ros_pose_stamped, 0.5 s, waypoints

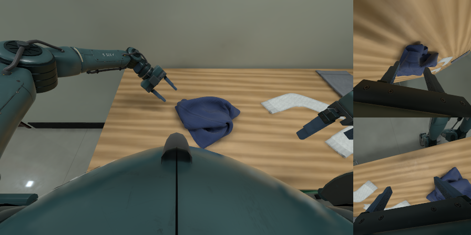R 259 -368 1049, 0 0 -100, 0 100 0, 110. L 551 36 899, -19 -67 -72, 47 -70 53, 63. Base. Head 0 54. Camera 102 0 1337, 58 0 -81, 0 -100 0
right_pose: {position: {x: 0.2590, y: -0.3681, z: 1.0491}, orientation: {x: 0.000, y: -1.000, z: 0.000, w: 0.000}}
right_gripper: {position: 0.1100}
left_pose: {position: {x: 0.5508, y: 0.0357, z: 0.8994}, orientation: {x: 0.906, y: 0.196, z: -0.175, w: 0.331}}
left_gripper: {position: 0.0626}
base: {forward: 0.0000, left: 0.0000, turn_left: 0.000}
head: {pan: 0.000, tilt: 0.950}

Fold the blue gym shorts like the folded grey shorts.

right_pose: {position: {x: 0.2593, y: -0.3682, z: 1.0493}, orientation: {x: 0.000, y: -1.000, z: 0.000, w: 0.000}}
left_pose: {position: {x: 0.5500, y: 0.0288, z: 0.8962}, orientation: {x: 0.898, y: 0.230, z: -0.193, w: 0.322}}
left_gripper: {position: 0.0596}
head: {pan: 0.003, tilt: 0.949}
